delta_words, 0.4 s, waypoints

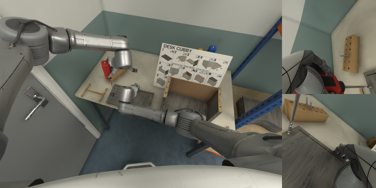R -66 766 478, -1 100 -3, 26 3 96, 104, tips 6 -37 116, 25 137 118, 6 136 118, -12 136 116. L -192 589 549, -52 85 -9, 20 1 -98, 35, tips 14 -23 134, 25 -75 135, 6 -75 135, -11 -75 131. Base. Head -5 56. Camera 1572, 0 83 56, 100 0 0

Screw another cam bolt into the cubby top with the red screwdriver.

R down 2 tipaway 1t498507505i500499501m501499501r500499501 L down 2 near 1 close 15t501451478i498527491m500514495r500508497
